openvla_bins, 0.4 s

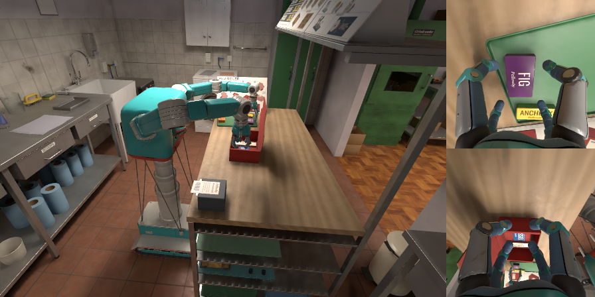R 88 -25 1027, 8 70 71, -63 -52 58, 43, tips 0 -28 124, 28 0 123, 0 28 123, -28 0 123. L 210 -240 1629, -3 85 52, -84 27 -48, 93, tips 0 53 123, 53 0 123, 0 -53 123, -54 0 123. Base. Camera 688, 3 -85 -52

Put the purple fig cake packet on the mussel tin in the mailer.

128 128 128 128 128 128 86 128 128 128 128 128 128 128 128 128 128 128 128 127 143 138 127 127 127 190 128 128 128 128 128 128 128 128 128 128 128 128 128 128 128
